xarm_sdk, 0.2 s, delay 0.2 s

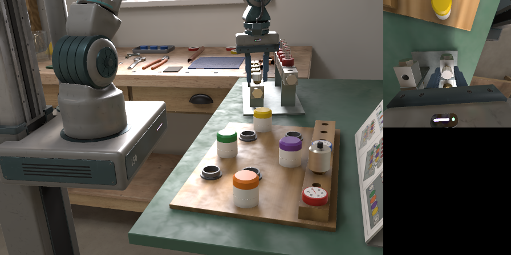R 414 295 105, 0 0 -100, -99 -16 0, 33. Base. Camera 483 -824 397, -21 91 -36, 98 21 -6
arm.set_servo_cartesian([414.4, 295.3, 104.5, -179.9, -0.2, -80.9])
arm.set_gripper_position(256)
base.move(0.0, 0.0, 0.0)

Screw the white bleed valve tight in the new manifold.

arm.set_servo_cartesian([414.7, 295.3, 105.7, -179.9, -0.2, -29.4])
